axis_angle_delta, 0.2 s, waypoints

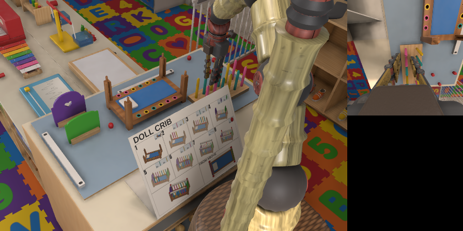R 617 -296 186, 0 0 -100, 100 9 0, 30. Base. Camera -199 460 1037, 58 -42 -70, -54 -84 5

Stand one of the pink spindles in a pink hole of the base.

position: 0.3 0.1 -0.4; rotation: -0.60 -0.75 0.30 0.2
base: 0.1 0.0 0.0
